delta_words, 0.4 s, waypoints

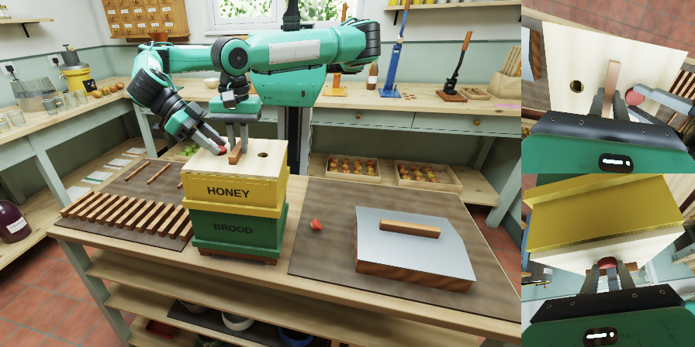R -117 278 589, 73 67 -15, 20 -1 98, 34. L -64 281 582, 0 100 -1, -98 0 20, 17. Camera 587, -2 52 85, 100 4 0

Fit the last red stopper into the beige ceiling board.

R left 1 up 9 tipaway 0 close 10 L left 2 down 7 tipaway 0 close 17
